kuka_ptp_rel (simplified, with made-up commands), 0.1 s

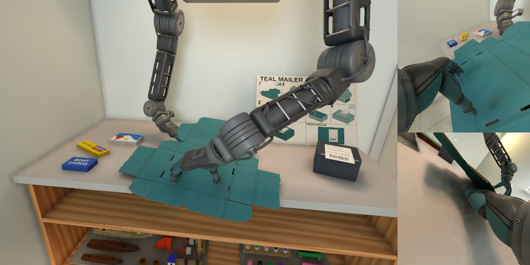R joints -59 -3 12 73 109 -57 -159, -80 -164 -26, 19 24 -95, 59 74 31, 28, tips 55 104 75, 26 141 101, 5 154 102, -18 145 98. L joints 7 14 -57 80 59 -62 -59, 209 -55 40, -31 0 -95, 16 99 -5, 96, tips 15 11 123, 21 -104 124, 4 -104 126, -12 -105 122. Torso joints 592. Base. Camera 738 14 387, -92 -12 -36, -14 99 2

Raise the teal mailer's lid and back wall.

R: PTP_REL {A1 -0.02, A2 -0.04, A3 -0.01, A4 -0.05, A5 0.00, A6 -0.02, A7 -0.06}
R: GRIP(28.7)
L: PTP_REL {A1 0.26, A2 -1.12, A3 -0.49, A4 -2.21, A5 2.52, A6 -2.87, A7 -1.55}
